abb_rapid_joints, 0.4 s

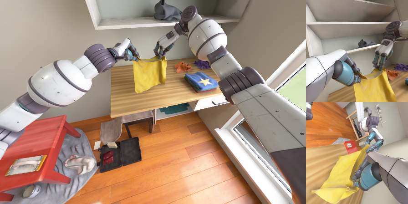R joints 106 17 -42 53 94 -91 -100, 942 -47 1067, 40 30 -87, -53 84 4, 0, tips 19 44 154, 29 60 154, 6 60 154. L joints 87 47 -51 117 20 -52 71, 839 101 1099, 58 -39 -72, -79 -3 -62, 0, tips 21 -48 154, 32 -63 155, 5 -58 153. Torso joints 399. Base. Head 0 46. Camera 229 0 1350, 69 0 -72, 0 -100 0
T_ROB_R: MoveAbsJ [106.0,17.1,-42.5,53.2,94.2,-90.8,-100.2], vmax, fine, tool0;
T_ROB_R: g_MoveTo 0.0;
T_ROB_R: Set_thumb [19.5,43.8,153.8];
T_ROB_R: Set_index [29.2,59.5,153.8];
T_ROB_R: Set_middle [6.0,59.6,154.4];
T_ROB_L: MoveAbsJ [86.8,47.0,-50.7,116.6,20.0,-52.3,70.7], vmax, fine, tool0;
T_ROB_L: g_MoveTo 0.0;
T_ROB_L: Set_thumb [21.0,-47.8,154.3];
T_ROB_L: Set_index [32.1,-63.0,155.1];
T_ROB_L: Set_middle [5.3,-58.0,153.3];
Set_torso [398.6];
Set_base [0.0,0.0,0.0];
Set_head [0.0,46.1];

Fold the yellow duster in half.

T_ROB_R: MoveAbsJ [107.7,17.7,-41.7,49.3,92.0,-87.4,-97.8], vmax, fine, tool0;
T_ROB_R: Set_thumb [25.3,76.4,141.0];
T_ROB_R: Set_index [27.8,40.5,145.2];
T_ROB_R: Set_middle [6.6,50.4,148.8];
T_ROB_L: MoveAbsJ [93.3,42.7,-53.1,106.6,28.8,-46.4,62.4], vmax, fine, tool0;
T_ROB_L: Set_thumb [25.4,-80.7,140.2];
T_ROB_L: Set_index [28.0,-41.4,145.6];
T_ROB_L: Set_middle [6.6,-50.5,149.2];
Set_base [-0.1,-0.2,0.0];
